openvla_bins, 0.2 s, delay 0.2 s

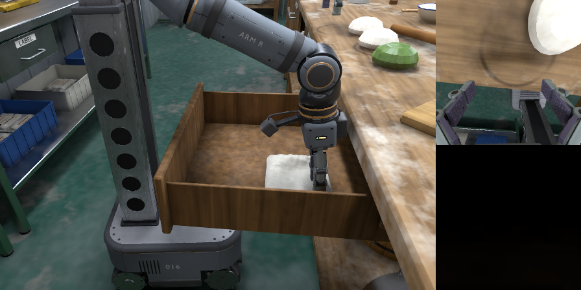R 196 67 651, 16 84 53, -10 54 -83, 35. L 361 -429 1065, 2 84 54, 1 54 -84, 106. Camera 1079, -3 -84 -54

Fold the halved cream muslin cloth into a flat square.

128 130 126 130 127 127 106 128 128 128 128 128 128 255
